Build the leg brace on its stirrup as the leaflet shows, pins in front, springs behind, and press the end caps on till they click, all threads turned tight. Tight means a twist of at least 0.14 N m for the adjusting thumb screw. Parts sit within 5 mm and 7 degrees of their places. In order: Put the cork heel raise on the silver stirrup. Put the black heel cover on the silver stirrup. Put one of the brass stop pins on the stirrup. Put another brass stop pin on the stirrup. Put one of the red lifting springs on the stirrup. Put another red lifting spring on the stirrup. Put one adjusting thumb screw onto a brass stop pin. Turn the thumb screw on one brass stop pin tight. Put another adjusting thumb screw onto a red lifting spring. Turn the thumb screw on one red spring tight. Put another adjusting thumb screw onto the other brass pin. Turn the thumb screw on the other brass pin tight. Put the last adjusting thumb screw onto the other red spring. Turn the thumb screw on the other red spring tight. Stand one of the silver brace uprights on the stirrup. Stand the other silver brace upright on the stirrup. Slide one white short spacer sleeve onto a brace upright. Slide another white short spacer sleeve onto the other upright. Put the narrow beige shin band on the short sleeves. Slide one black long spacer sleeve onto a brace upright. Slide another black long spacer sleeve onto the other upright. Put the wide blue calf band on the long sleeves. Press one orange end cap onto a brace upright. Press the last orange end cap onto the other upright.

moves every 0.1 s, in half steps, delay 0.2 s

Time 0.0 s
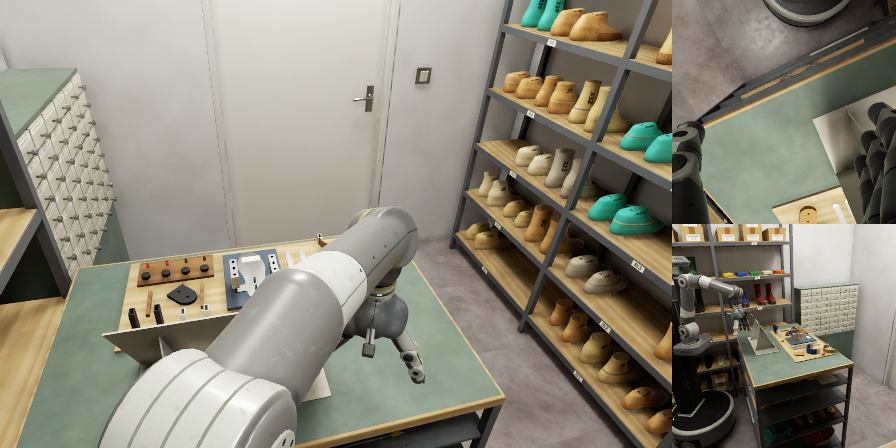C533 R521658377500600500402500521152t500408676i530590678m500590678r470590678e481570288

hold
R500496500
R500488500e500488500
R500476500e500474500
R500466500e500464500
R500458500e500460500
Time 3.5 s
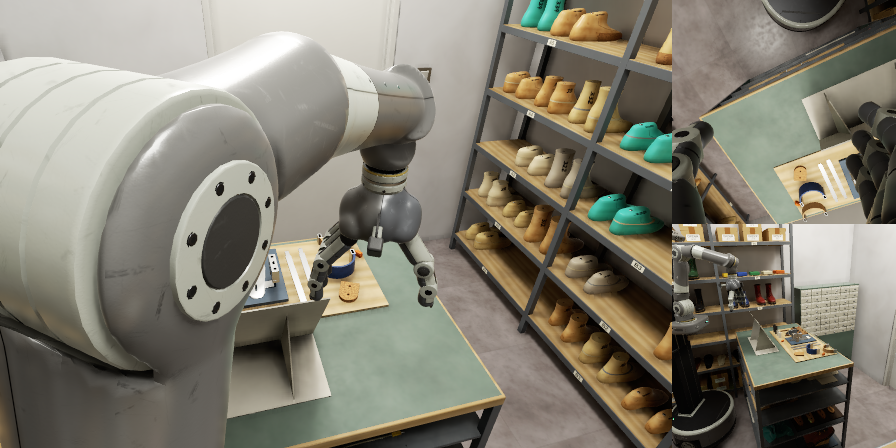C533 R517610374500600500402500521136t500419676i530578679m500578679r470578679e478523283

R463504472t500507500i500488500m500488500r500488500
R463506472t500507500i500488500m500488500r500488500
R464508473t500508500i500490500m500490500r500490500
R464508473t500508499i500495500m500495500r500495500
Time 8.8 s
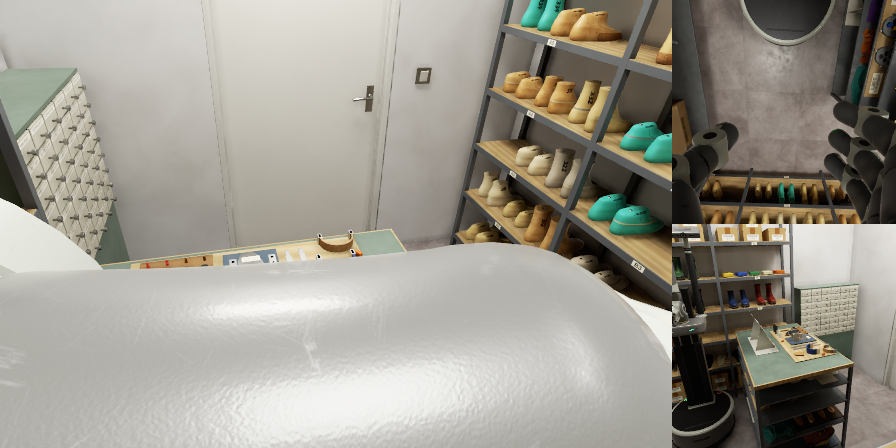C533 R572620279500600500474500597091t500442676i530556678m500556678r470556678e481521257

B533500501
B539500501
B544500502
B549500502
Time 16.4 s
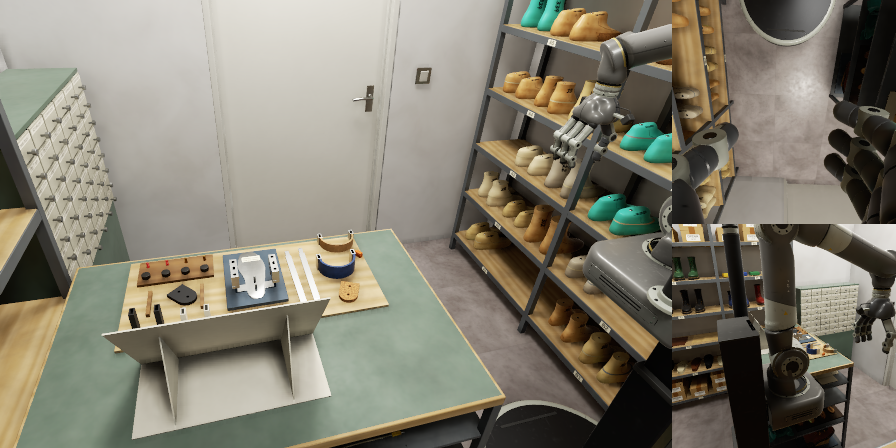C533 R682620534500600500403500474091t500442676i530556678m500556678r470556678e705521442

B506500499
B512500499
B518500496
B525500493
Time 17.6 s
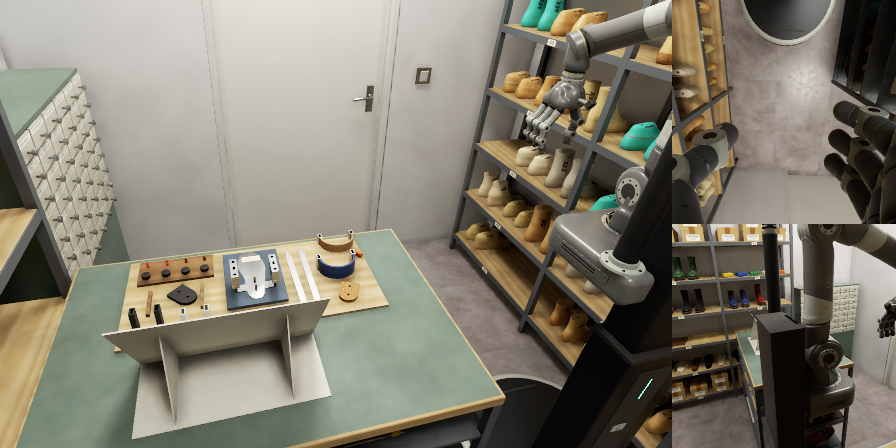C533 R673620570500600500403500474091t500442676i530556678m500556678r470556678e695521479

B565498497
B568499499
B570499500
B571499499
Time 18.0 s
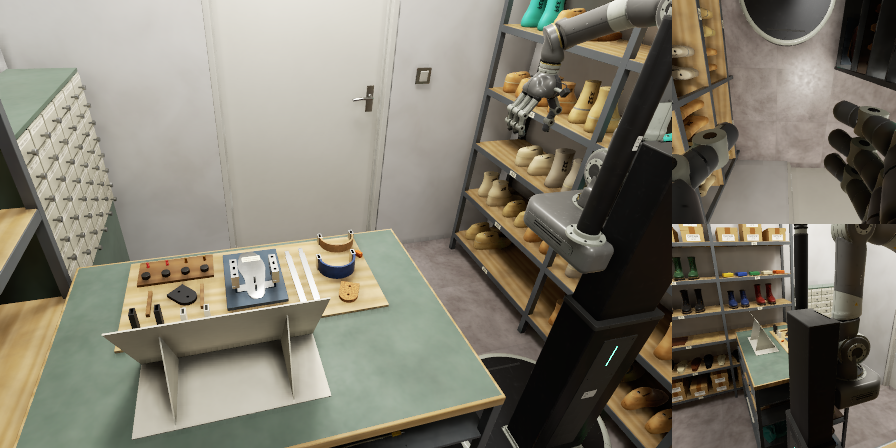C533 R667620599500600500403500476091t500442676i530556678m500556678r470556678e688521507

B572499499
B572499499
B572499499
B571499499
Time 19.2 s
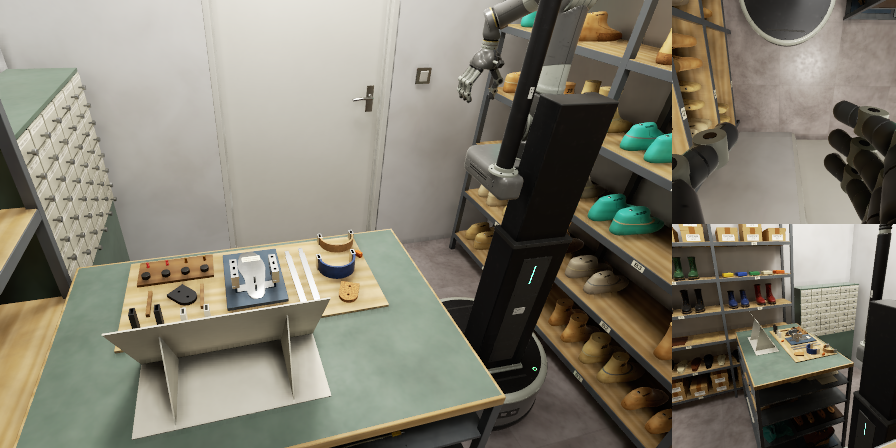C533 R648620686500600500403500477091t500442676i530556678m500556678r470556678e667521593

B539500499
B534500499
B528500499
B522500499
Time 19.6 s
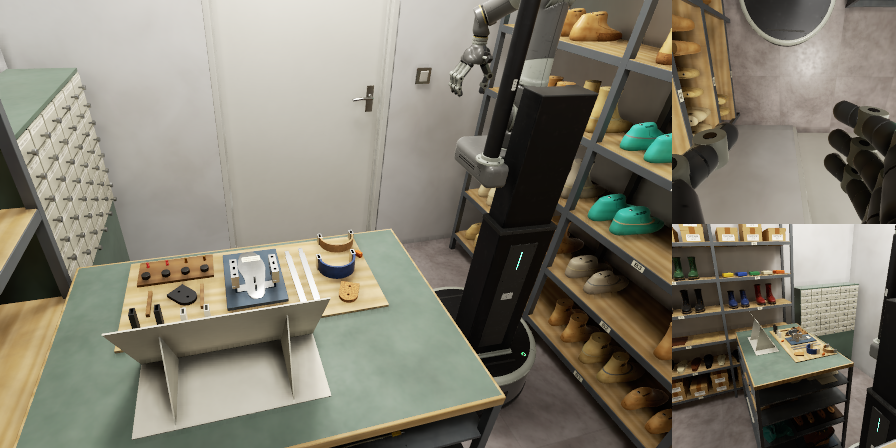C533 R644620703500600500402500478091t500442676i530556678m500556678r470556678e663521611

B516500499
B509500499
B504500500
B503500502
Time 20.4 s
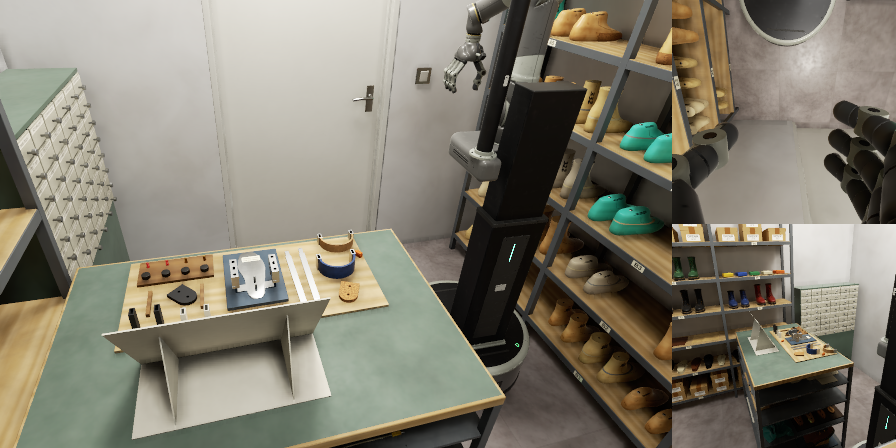C533 R640620712500600500403500476091t500442676i530556678m500556678r470556678e661521621

B524500534
B529501541
B533501547
B536501550
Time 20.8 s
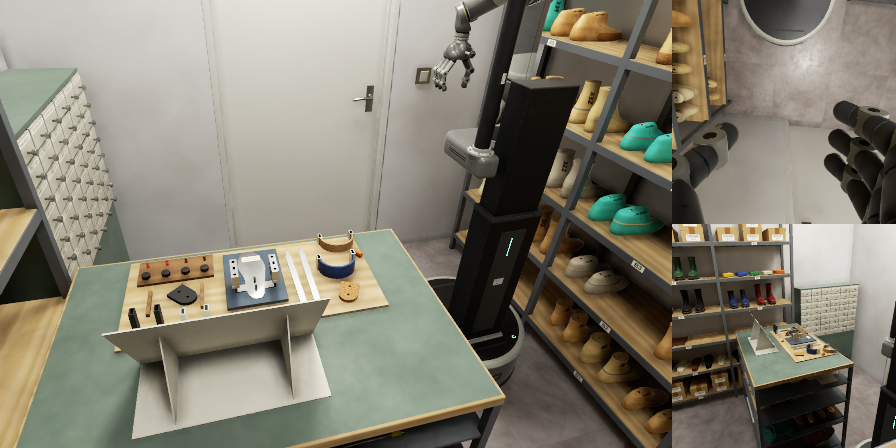C533 R627620719500600500406500466091t500442676i530556678m500556678r470556678e657521630

B540502556
R499500499 B544502562
B547503564
B549503568
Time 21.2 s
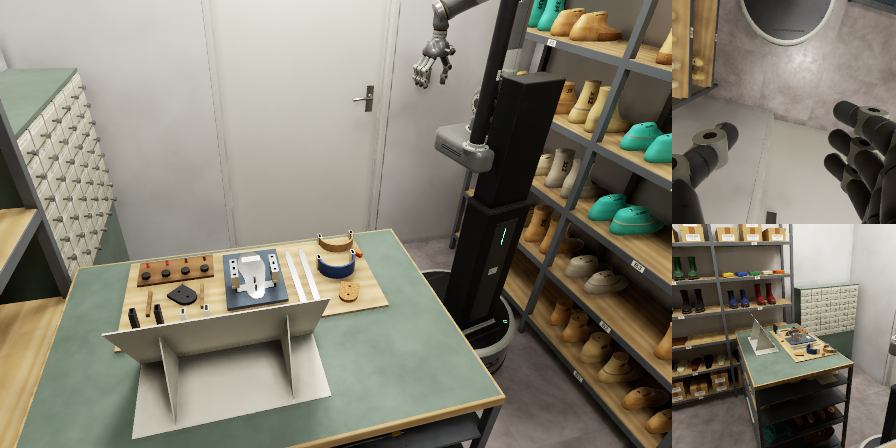C533 R604620728500600500413500451091t500442676i530556678m500556678r470556678e648521645

B552504571
B555504575
B557504577
B558505579
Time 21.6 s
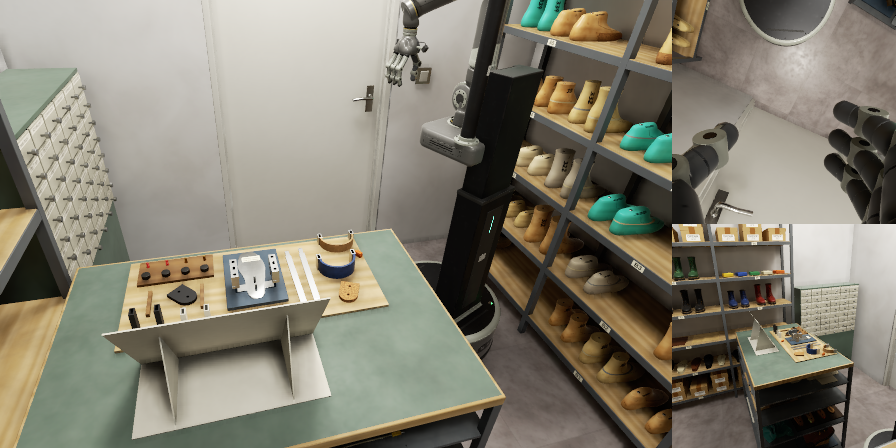C533 R572620734500600500425500434091t500442676i530556678m500556678r470556678e633521662

R499500499 B560505581
B561505580
B562505581
B562505582
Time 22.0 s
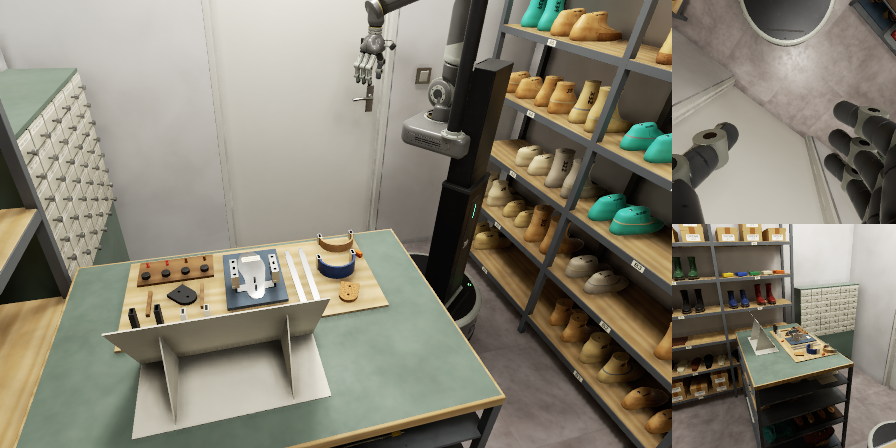C533 R535620731500600500444500417091t500442676i530556678m500556678r470556678e612521677

B562505583
B562506582
B562505581
B560505578
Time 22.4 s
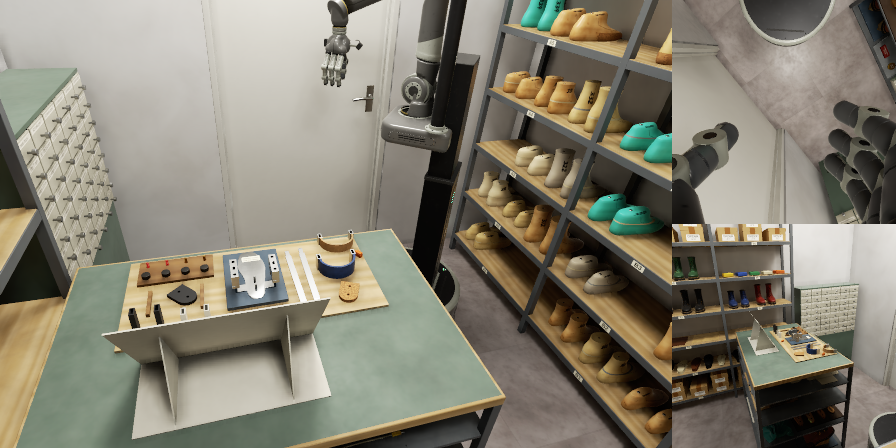C533 R498620719500600500468500405091t500442676i530556678m500556678r470556678e586521687

B559505578
B558505577
B556505573
B554505570
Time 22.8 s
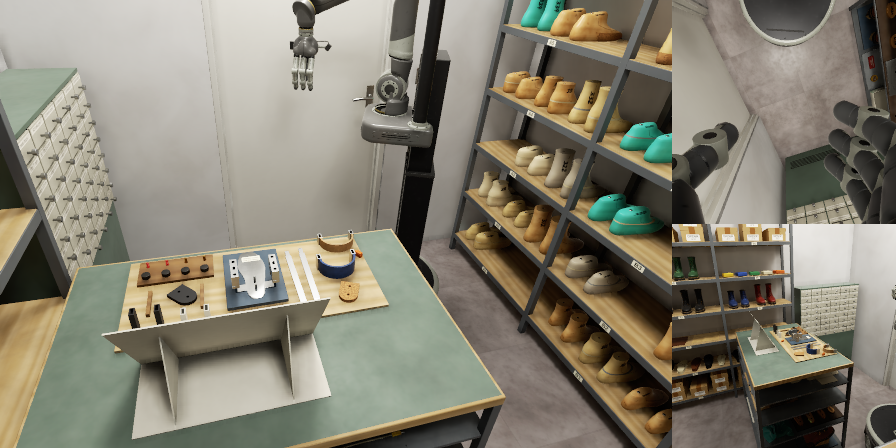C533 R466620699500600500492500400091t500442676i530556678m500556678r470556678e560521690

B551504566
B548504563
B546504560
B543503555
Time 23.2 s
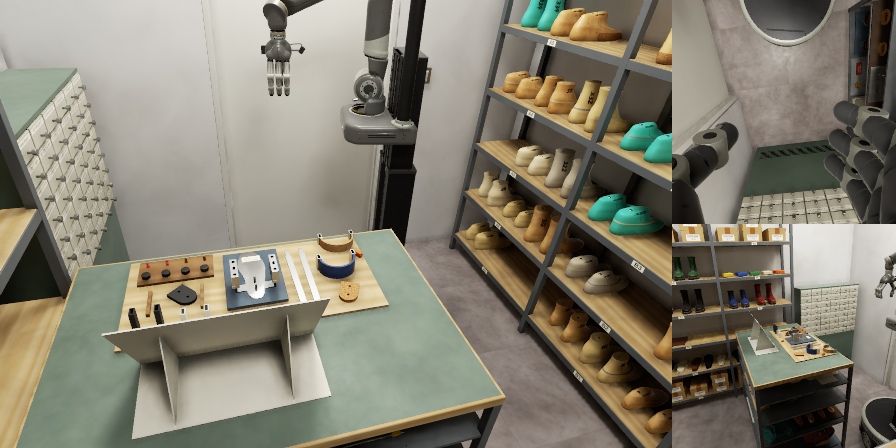C533 R444620676500600500513500401091t500442676i530556678m500556678r470556678e538521687

R500500500 B538503548
B535503544
B531502538
B527502531
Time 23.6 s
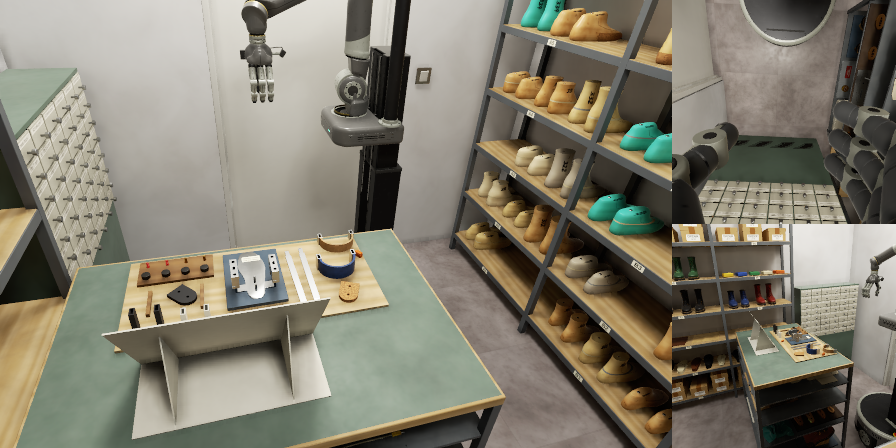C533 R431620655500600500530500405091t500442676i530556678m500556678r470556678e521521682

R500500503 B523502526
B519501520
B515501514
B510501511
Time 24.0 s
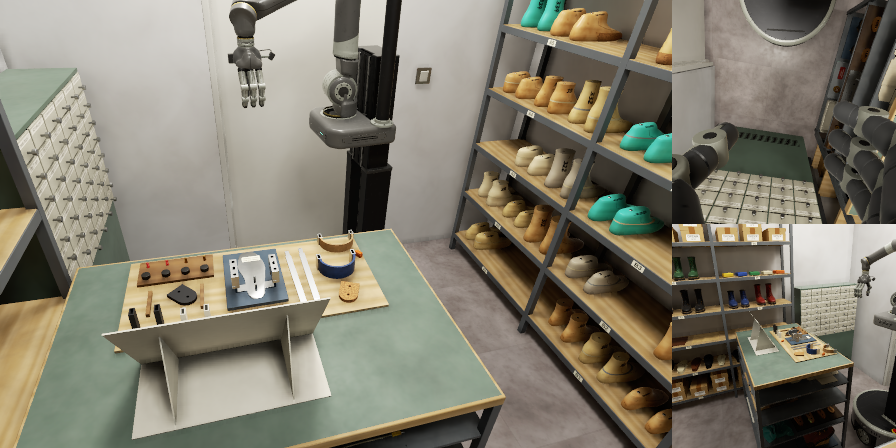C533 R424620642500600500539500408091t500442676i530556678m500556678r470556678e511521677

B505501506
B503501502
B506501501
B514501500
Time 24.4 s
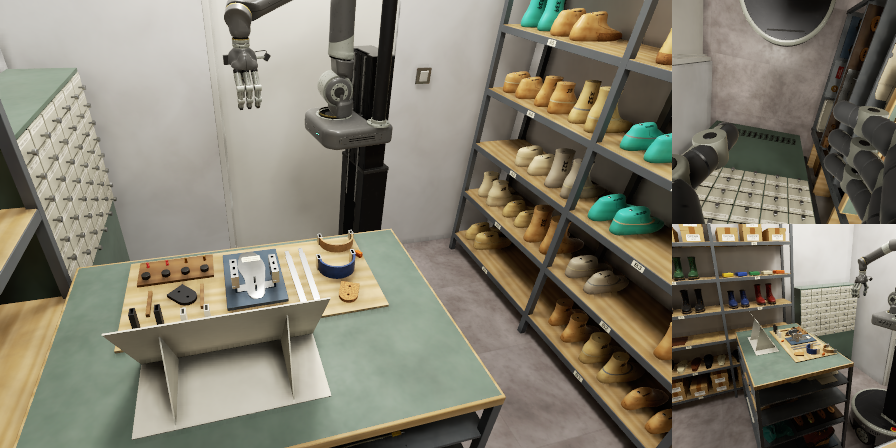C533 R422620639500600500541500409091t500442676i530556678m500556678r470556678e509521676

B524501496
B532500490
B539500486
B546499485
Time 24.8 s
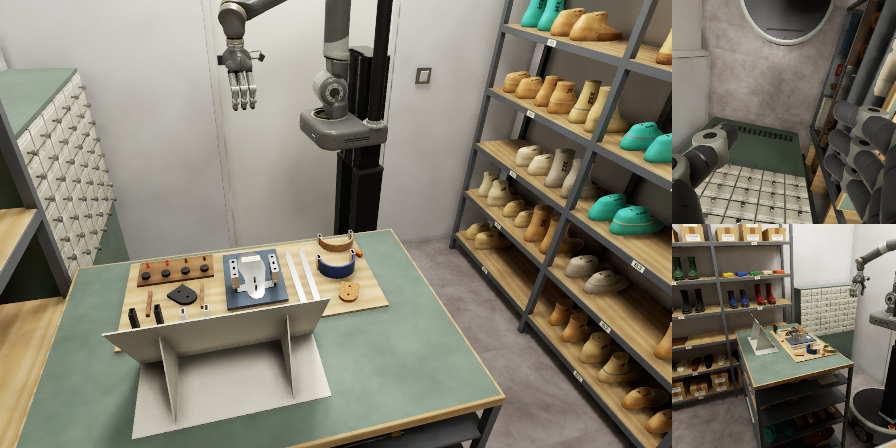C533 R414620634500600500542500409091t500442676i530556678m500556678r470556678e500521672

B553499484
B558499485
B563498485
B566498485
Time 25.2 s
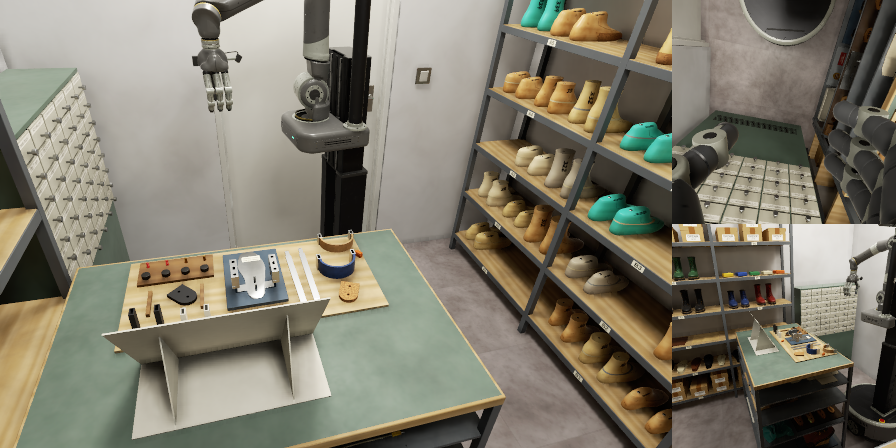C533 R392620626500600500540500408091t500442676i530556678m500556678r470556678e479521662

B568498488
B569497488
B569497489
R499500501 B567498493
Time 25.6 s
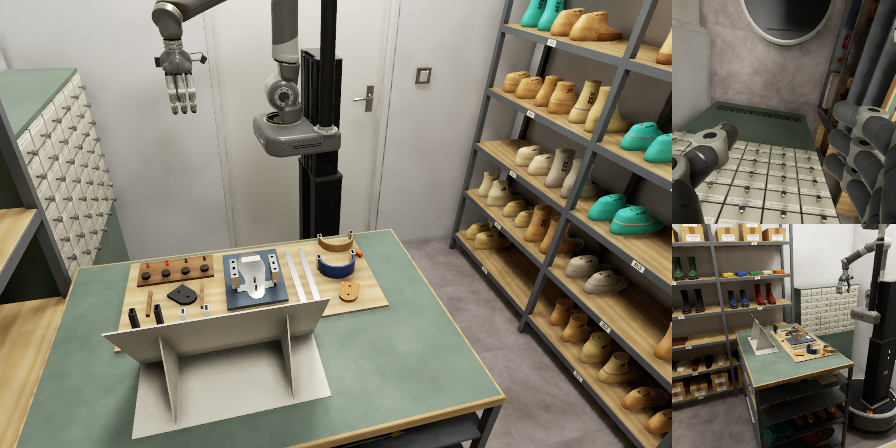C533 R363620618500600500537500407091t500442676i530556678m500556678r470556678e451521651

B565498494
B562498493
B557498495
B551498497
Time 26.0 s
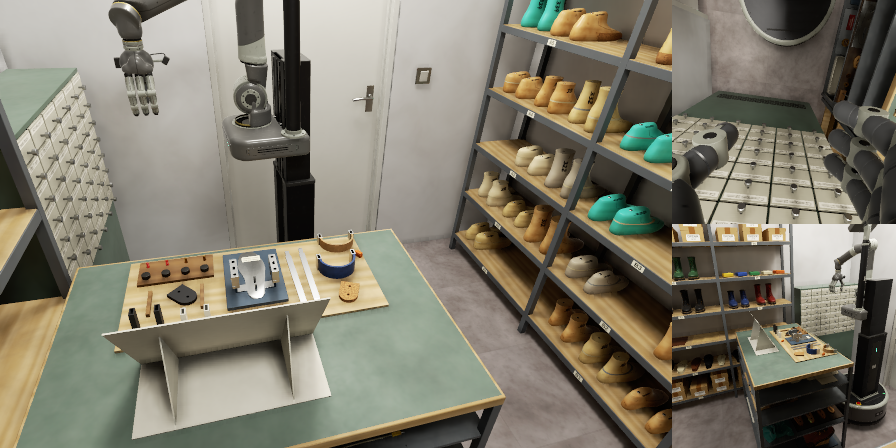C533 R335620610500600500534500406091t500442676i530556678m500556678r470556678e424521641

B545498499
B538499500
B530499501
B522499500
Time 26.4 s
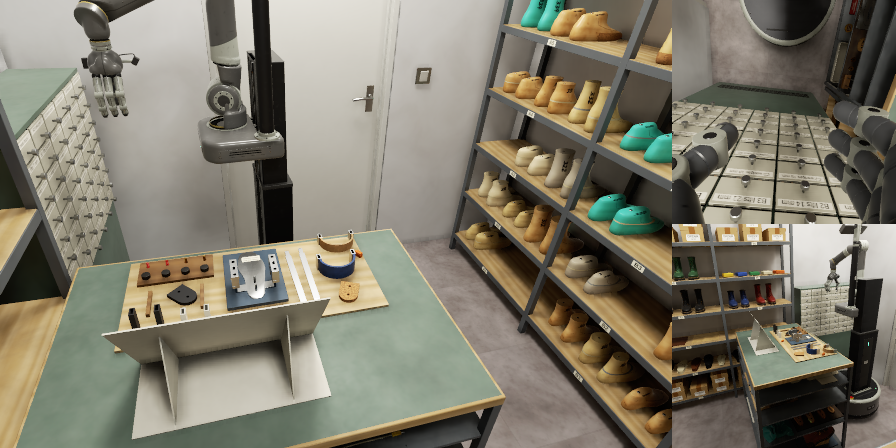C533 R315620605500600500533500406091t500442676i530556678m500556678r470556678e405521634

B513499500
hold
B500499503
B500499508
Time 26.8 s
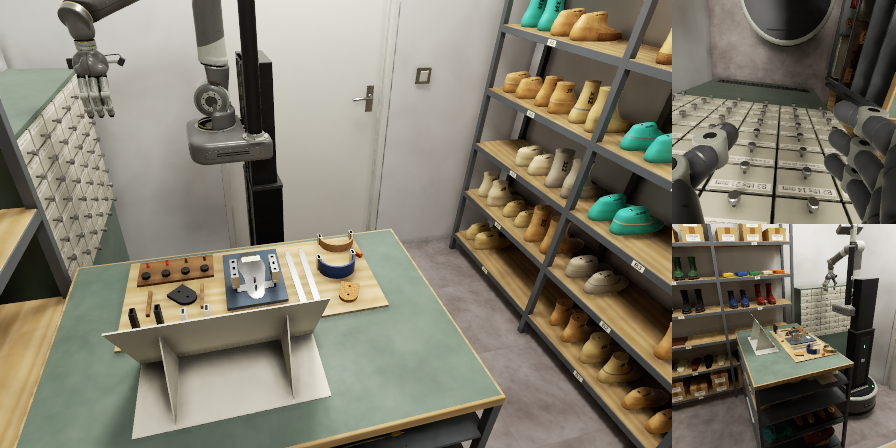C533 R309620603500600500533500406091t500442676i530556678m500556678r470556678e399521632

B500499515
B500499523
B500499530
B500499537
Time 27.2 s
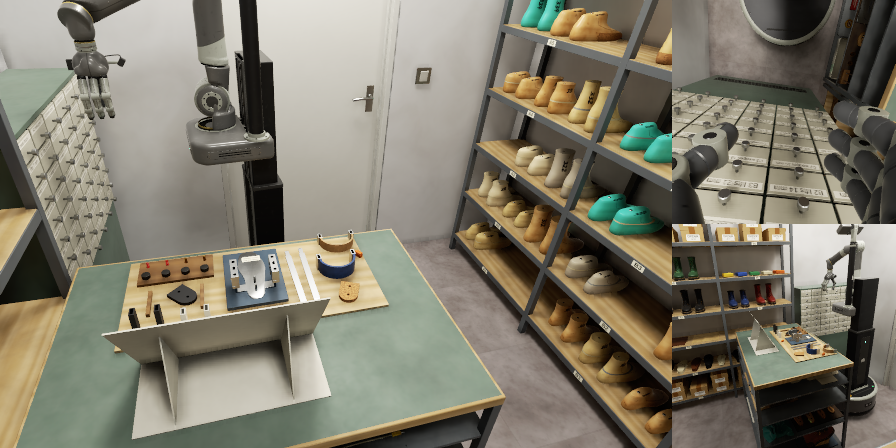C533 R311620598500600500538500407091t500442676i530556678m500556678r470556678e399521632

R501500499 B500499544
B500499550
B500499555
B500499560
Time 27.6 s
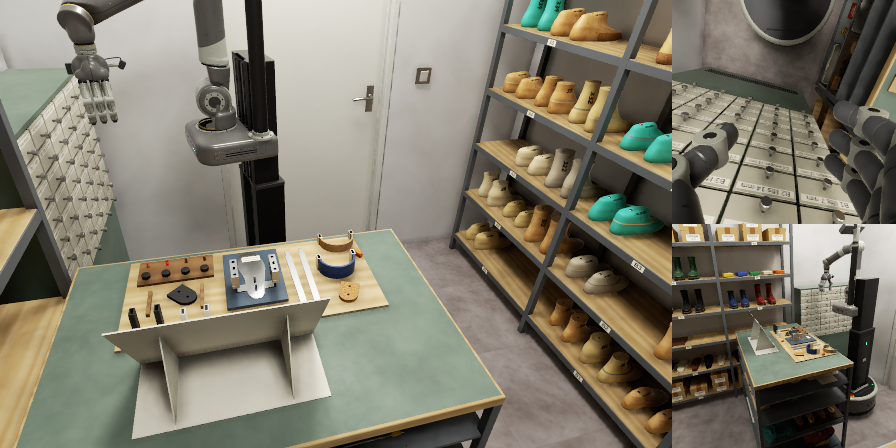C533 R317620586500600500549500413091t500442676i530556678m500556678r470556678e400521631

B500499564
B500499568
B501499572
B501499576
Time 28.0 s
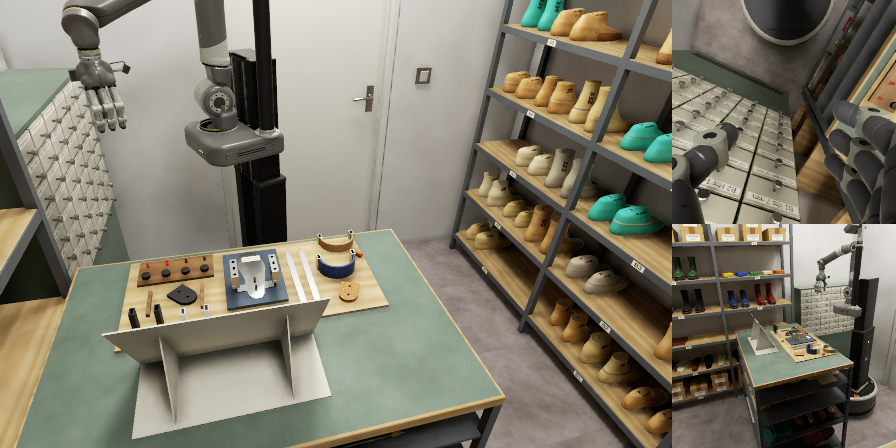C533 R329620569500600500565500424091t500442676i530556678m500556678r470556678e402521629

R499500499 B501499579
B501499580
B501499581
B500498583
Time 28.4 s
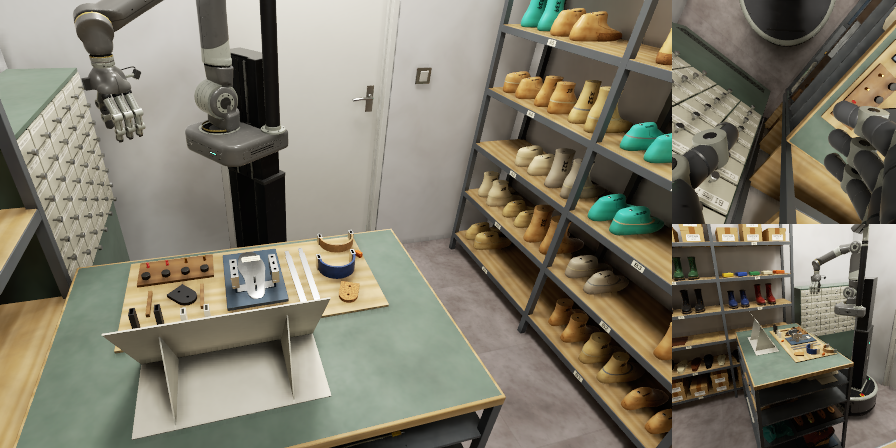C533 R348620552500600500582500442091t500442676i530556678m500556678r470556678e404521628

B500498583
B501498581
R500500500 B502498581
B501498581
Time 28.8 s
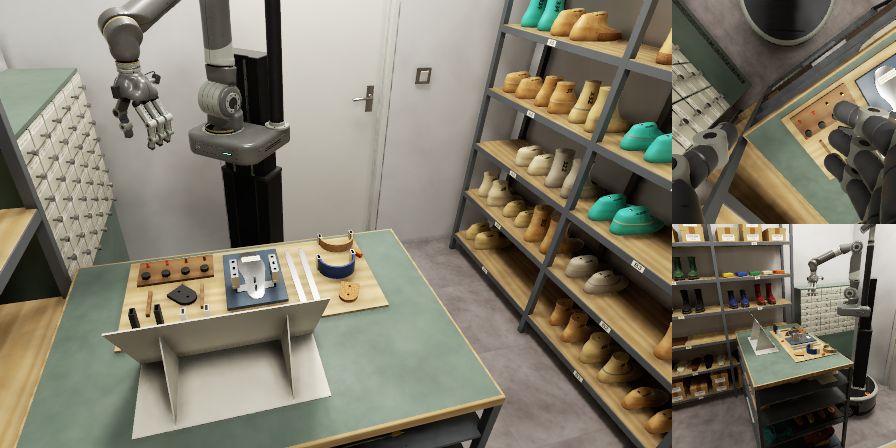C533 R372620540500600500594500465091t500442676i530556678m500556678r470556678e407521627

B501498579
B501498575
B502498572
B502498568
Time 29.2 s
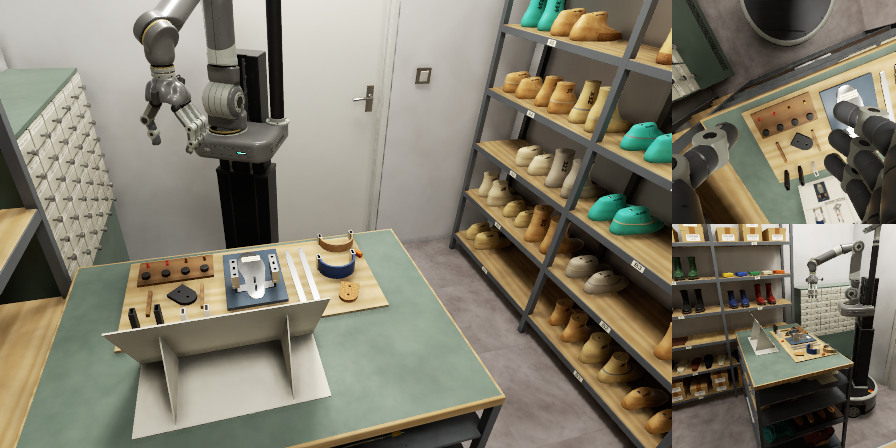C533 R397620534500600500599500488091t500442676i530556678m500556678r470556678e409521627

B502498564
B501498559
B502498554
B502498548
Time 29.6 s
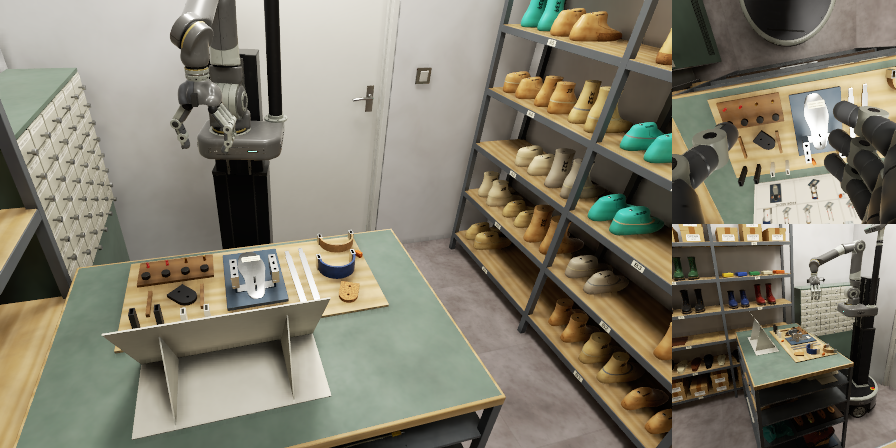C533 R418620534500600500600500508091t500442676i530556678m500556678r470556678e411521628

R499500499 B502498544
B501497537
B501497530
B501497523
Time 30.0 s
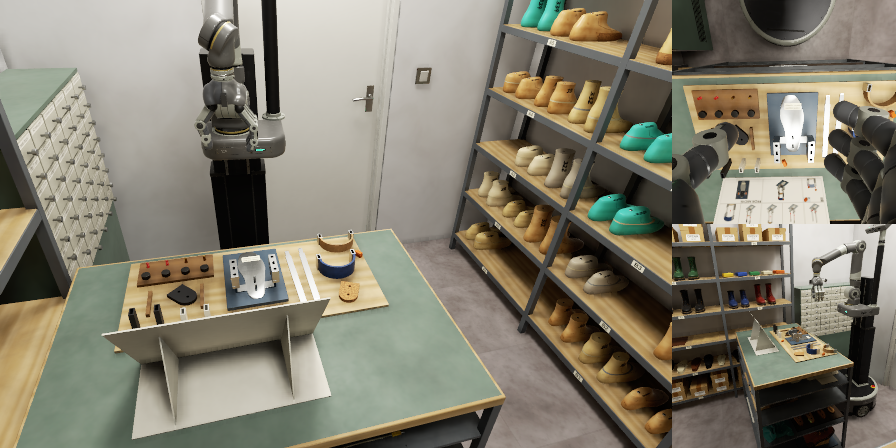C533 R432620536500600500598500522091t500442676i530556678m500556678r470556678e413521628

R497500500 B501497517
R497500500 B501497510
hold
hold
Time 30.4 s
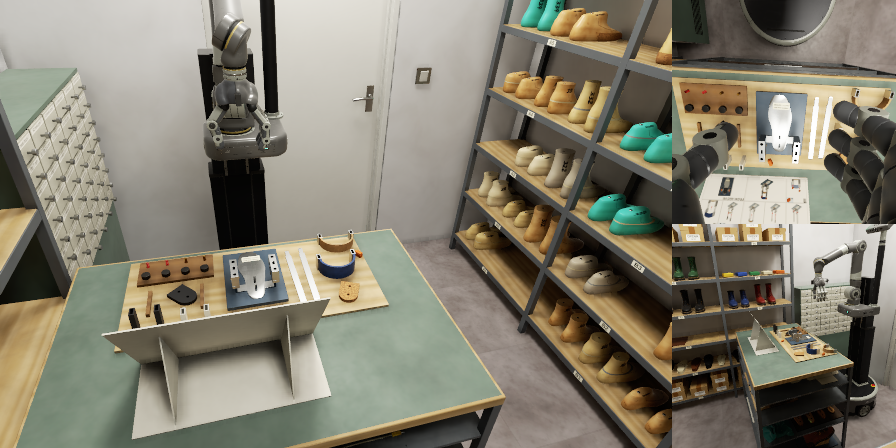C533 R437620537500600500596500527091t500442676i530556678m500556678r470556678e413521629

hold
hold
R506492497500502500500 B500500500
R513488491500504500500t500506500i500497500m500497500r500497500
R531500477500506500500t500502500
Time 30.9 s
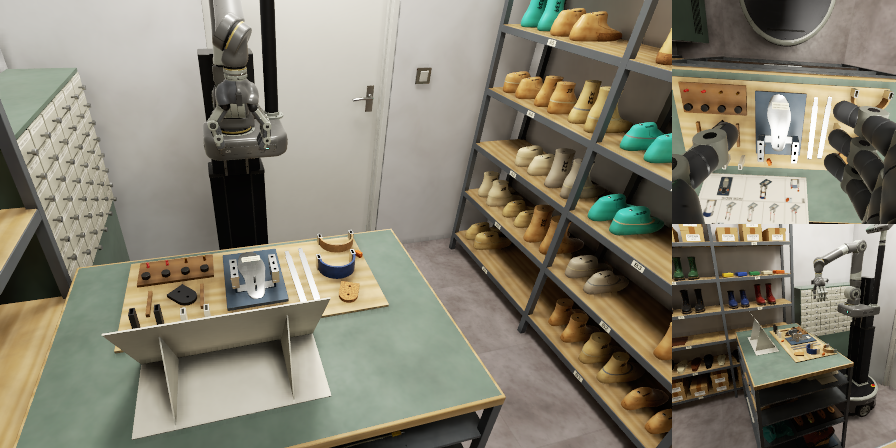C533 R437620537500600500596500527091t500442676i530556678m500556678r470556678e413521628

R549520465500510500500t500507500i500496500m500496500r500496500
R567540455500516500500t500515499i500491500m500491500r500491500
R577556448500524500500t500500499i500499500m500499500r500499500
R580568445499536499500t500497500i500501500m500501500r500501500
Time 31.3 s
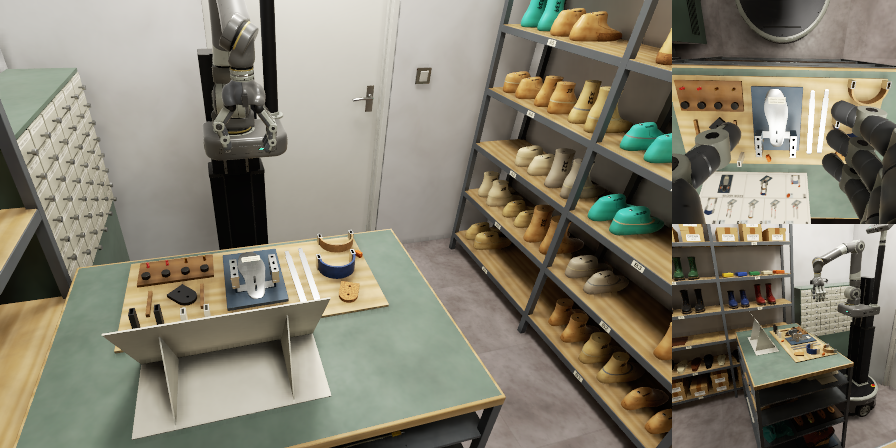C533 R446621531500600500598500520084t500446676i530553678m500553678r470553678e416521617

R580572445499546499500i500504500m500504500r500504500
R579574446499558499500
R579576446497568500500
R577576448496576498500
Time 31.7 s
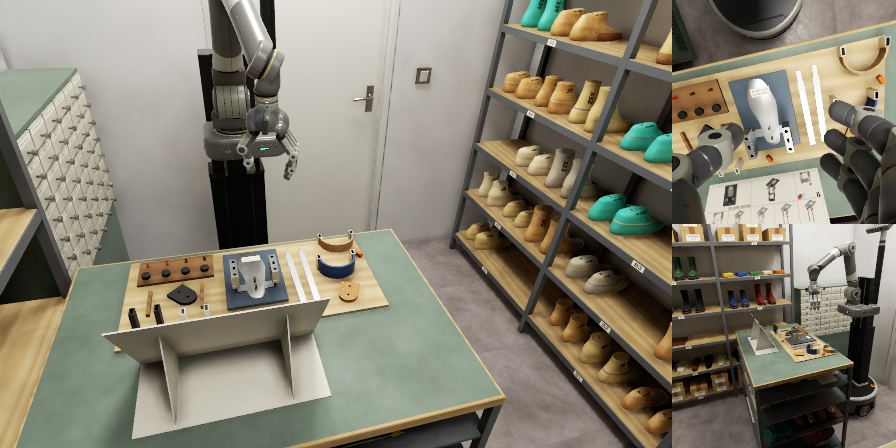C533 R463636519499600501599501490083t500446676i530552678m500552678r470552678e423526595

R576574449497580497500
R574576451497584497500
R574580448497586500500
R574582448497582500500
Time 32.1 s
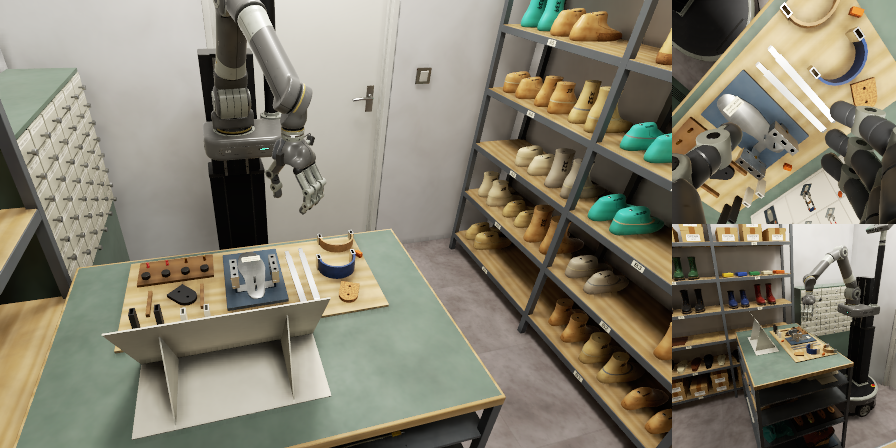C533 R480653508499600501577501436084t500445676i530553678m500553678r470553678e435536577

R574582448496576498500
R571582450496568498500
R570584452496558498500
R570588452497548497500
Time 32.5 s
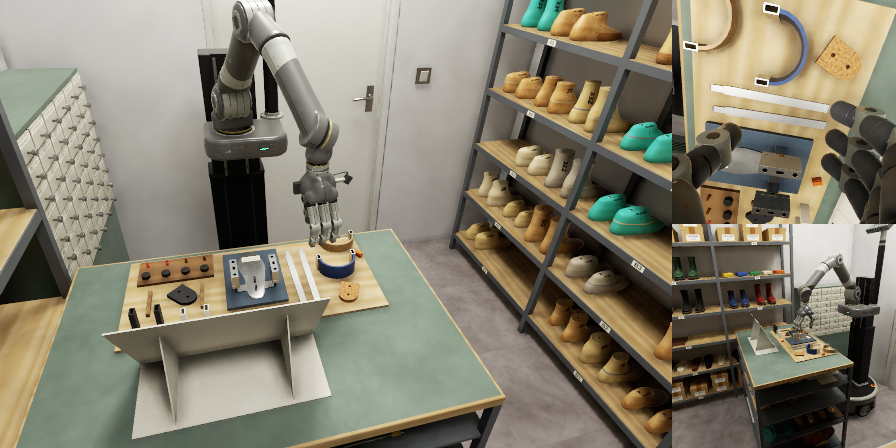C533 R497671497499600501526501404084t500445676i530553678m500553678r470553678e452552564

R567588452497536497500
R557586458497526497500
R547580465496518498500
R532560479496510498500
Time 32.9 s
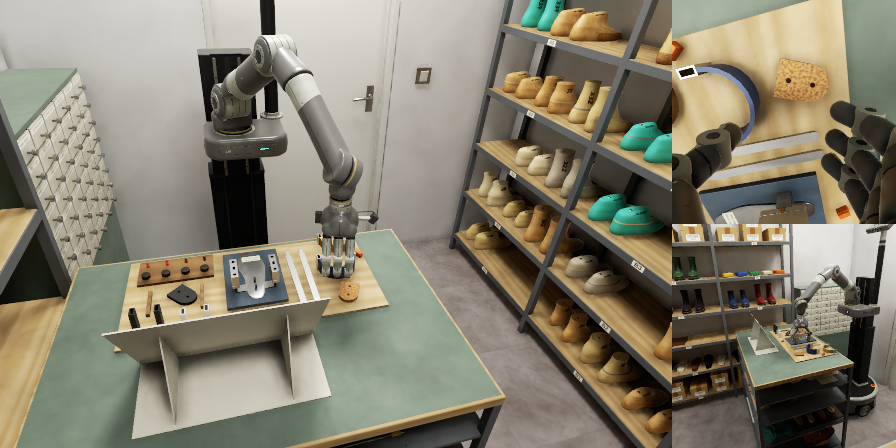C533 R512690486499600501493501400084t500445676i530553678m500553678r470553678e465573555

R515538489499506499500
R503518494
hold
hold
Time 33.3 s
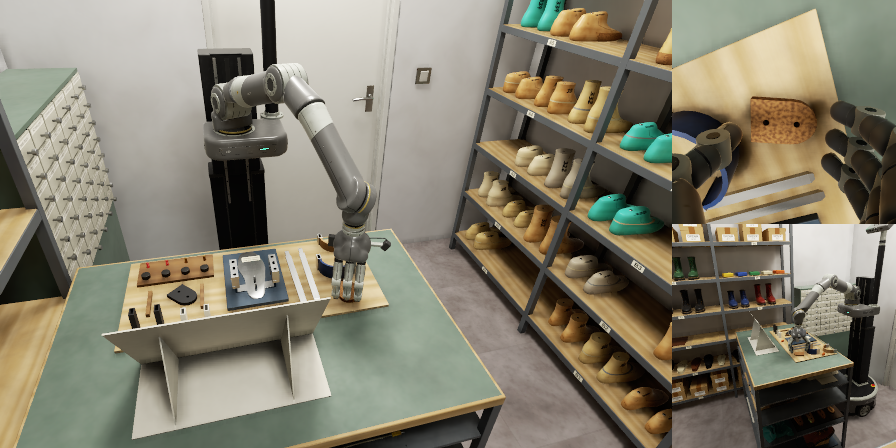C533 R517702483499600501486501401084t500445676i530553678m500553678r470553678e469584552

hold
R500508500497500500500
R501518501497502500500
R501522501
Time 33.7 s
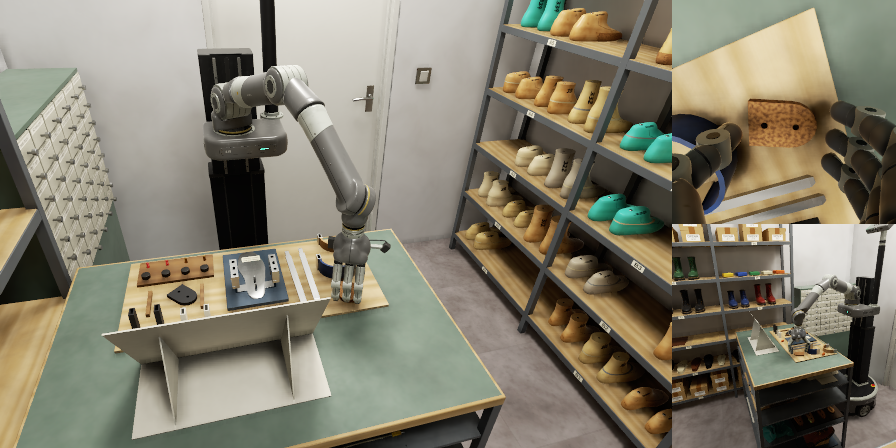C533 R517703482500600500486500401084t500445676i530553678m500553678r470553678e469584552

R500520500
R500512500
hold
hold
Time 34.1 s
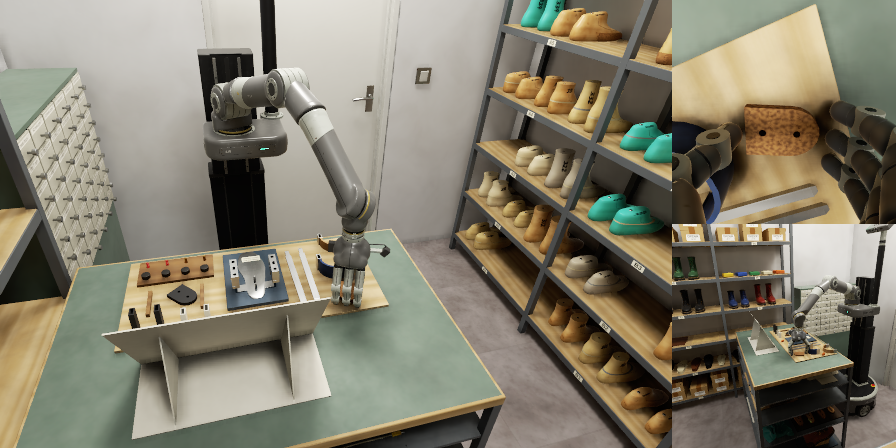C533 R518707482500600500485499401084t500445676i530553678m500553678r470553678e470586552

R500500500t500504500i500496500m500496500r500496500
Ri500495500m500495500r500495500
Rt500505500i500495500m500495500r500495500
Rt500505500i500495500m500495500r500495500
Rt500505500i500495500m500495500r500495500
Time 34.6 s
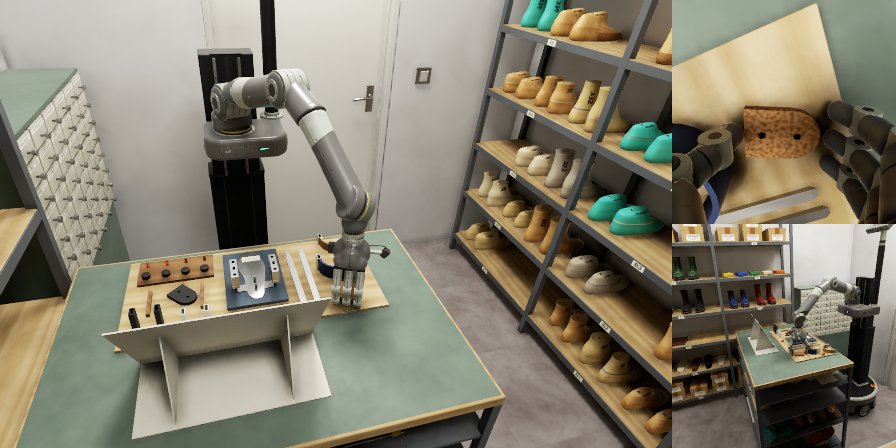C533 R518707482500600499485499401077t500448676i530549678m500549678r470549678e470586552

Rt500500499i500495500m500499500r500495500
Rt500499500i500495500r500495500
Ri500495500r500495500
Ri500495500r500495500
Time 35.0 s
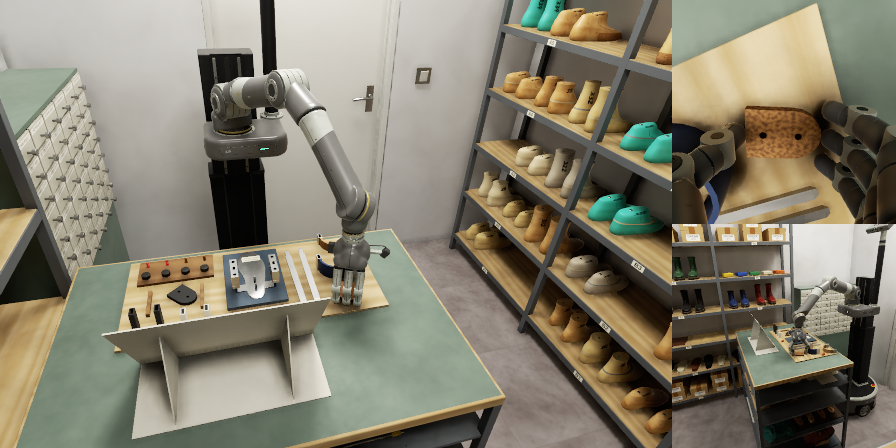C533 R518707482500600499485499401076t500449676i530544678m500548678r470544678e470586552

Ri500495500r500495500
Ri500495500r500495500
Ri500495500r500495500
Ri500495500r500495500
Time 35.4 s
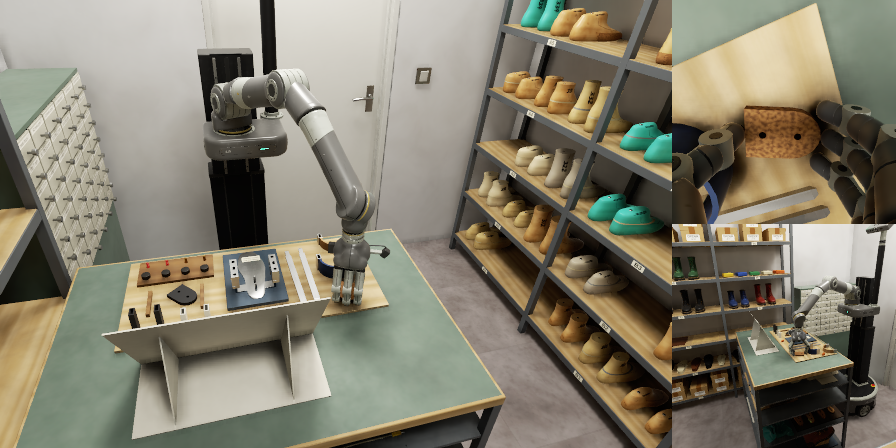C533 R518707482500600499485499401077t500448676i530538678m500548678r470539678e470586552

Ri500495500r500495500
Ri500495500r500495500
Ri500495500r500495500
Ri500495500r500495500
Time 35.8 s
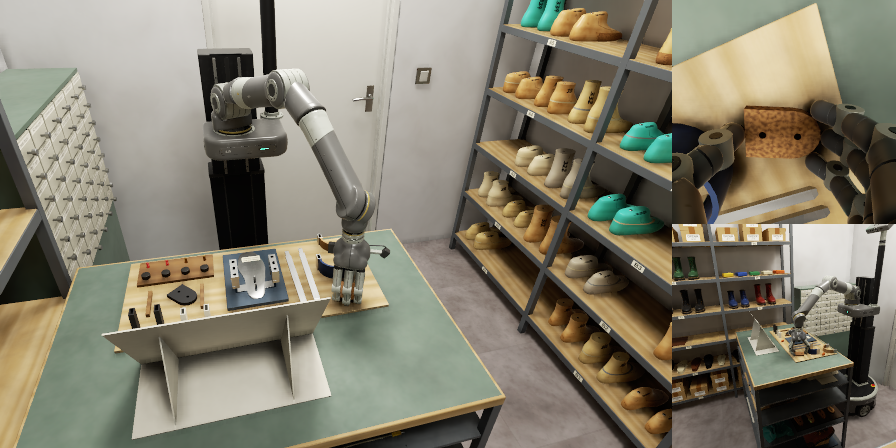C533 R518707482500600499485499401077t500448676i530532678m500548678r470534678e470586552

Ri500495500r500495500
Ri500499500r500499500
Rt500505499i500499499m500498500r500498499
Rt500509499i500498499m500496500r500497499
Rt500511499i500496499m500495500r500495499
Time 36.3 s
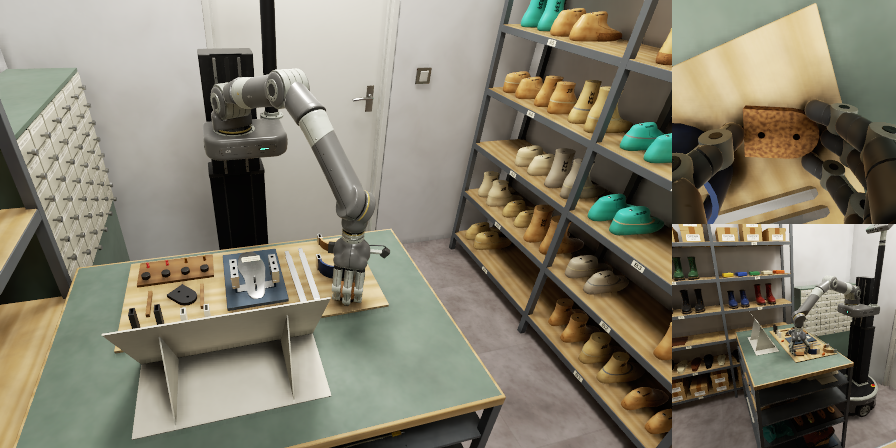C533 R518707482500600499485499401074t500450676i530529678m500547678r470531678e470586552

Rr500495499
Rt500510499i500495499m500494499r500493498
Rt500510499i500495499m500493499
hold
Rr500493499
R499498501
R497486500
R490468498
R468446494
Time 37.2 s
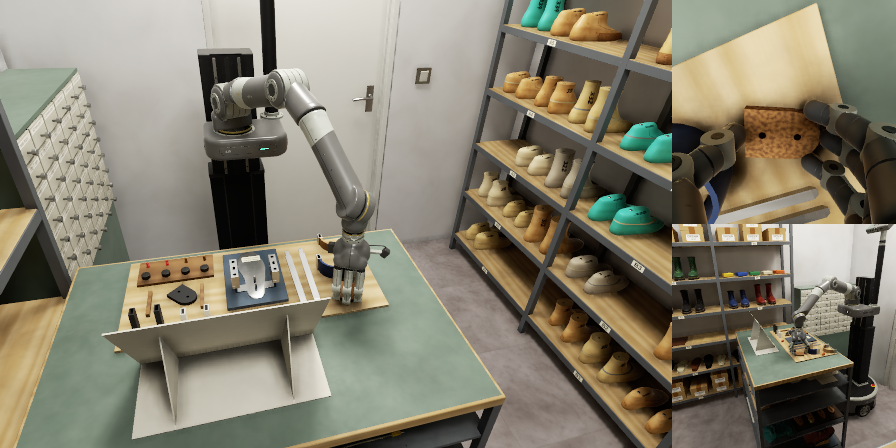C533 R518707483500600499485499401073t500450676i530527678m500546678r470530678e469585552

R444432489
R417428484500498500500
R399434485500494500500
R389442486501488501500
